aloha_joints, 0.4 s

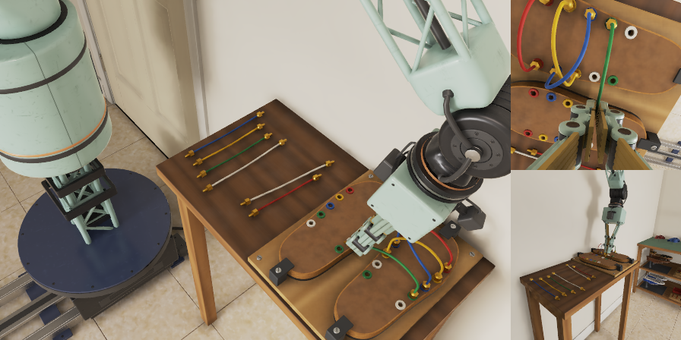R joints 76 56 78 2 62 4, 237 -809 86, -4 28 -96, -99 -15 0, 2. Torso joints 156. Base. Camera -177 -1022 760, 42 50 -75, 76 -65 0
[1.330, 0.981, 1.369, 0.028, 1.080, 0.078, 0.01, 0.156, 0.000, 0.000, 0.000]

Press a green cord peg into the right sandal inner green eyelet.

[1.299, 0.858, 1.618, -0.088, 0.695, 0.054, 0.00, 0.156, 0.000, 0.000, 0.000]
